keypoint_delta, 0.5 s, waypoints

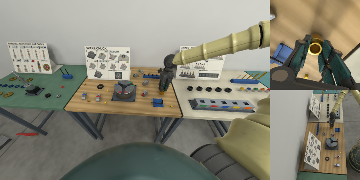R 224 502 522, 1 100 0, 97 -1 26, 27. Base. Head -15 45. Camera 1425, 0 71 71, 100 0 0

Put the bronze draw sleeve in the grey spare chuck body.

R465453501511501503490501497 B500500500 E501500
